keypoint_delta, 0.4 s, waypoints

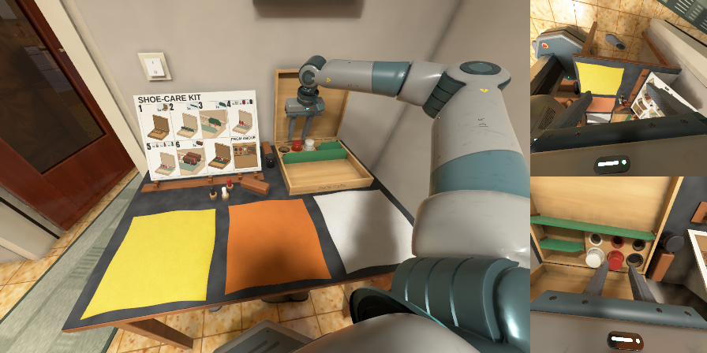R 133 365 665, -4 97 26, -99 0 -14, 47. L -526 177 231, 45 87 22, -45 0 89, 128. Head -26 41. Camera 459, 0 66 75, 100 0 0

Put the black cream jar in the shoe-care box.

R397498424 L500500500499500499499500499
